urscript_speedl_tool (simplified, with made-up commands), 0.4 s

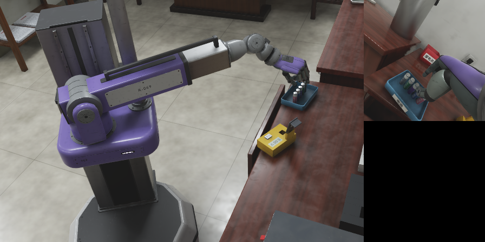R 318 912 1196, 29 96 -4, 91 -29 -30, 14, tips 15 25 122, 15 72 123, 6 36 87, -9 31 79, -18 32 70. Camera 990, -8 66 75, 99 12 0

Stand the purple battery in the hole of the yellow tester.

speedl(in_tool([0.001, -0.017, 0.056, 0.00, 0.00, -0.03]), a=5)
rq_move(241)
set_thumb([0.000, 0.011, 0.000])
set_index([0.000, -0.003, 0.000])
set_middle([0.000, 0.000, 0.000])
set_ring([0.000, 0.000, 0.000])
set_little([0.000, 0.000, 0.000])
